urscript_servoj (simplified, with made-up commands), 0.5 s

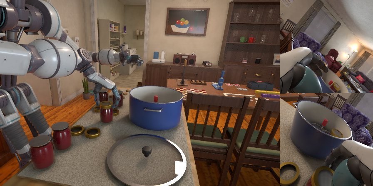R joints 84 48 -94 129 30 -80 88, 559 -84 112, -1 2 -100, 100 2 -1, 63, tips 21 15 153, 34 98 154, 9 97 154. L joints 11 57 1 104 134 -45 -3, 599 332 264, -2 -97 -25, -98 6 -16, 84, tips 21 -5 153, 33 -111 155, 9 -110 154. Torso joints 531. Base. Camera 838 -847 442, -13 94 -32, 99 15 4
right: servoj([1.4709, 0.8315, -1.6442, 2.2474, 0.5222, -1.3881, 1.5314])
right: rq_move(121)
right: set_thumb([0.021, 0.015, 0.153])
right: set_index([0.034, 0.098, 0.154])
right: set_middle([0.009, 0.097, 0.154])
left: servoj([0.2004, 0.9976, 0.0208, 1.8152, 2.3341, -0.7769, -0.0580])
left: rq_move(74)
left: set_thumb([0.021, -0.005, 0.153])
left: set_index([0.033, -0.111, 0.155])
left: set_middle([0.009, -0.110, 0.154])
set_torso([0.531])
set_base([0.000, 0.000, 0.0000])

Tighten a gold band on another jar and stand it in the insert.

right: servoj([1.4331, 0.6969, -1.6094, 2.1997, 0.5580, -1.7717, 1.9448])
right: rq_move(152)
right: set_thumb([0.023, 0.049, 0.147])
right: set_index([0.032, 0.082, 0.152])
right: set_middle([0.009, 0.082, 0.151])
left: servoj([0.2013, 0.9971, 0.0192, 1.8149, 2.3332, -0.7760, -0.0578])
left: rq_move(75)
set_base([0.000, 0.000, 0.0001])
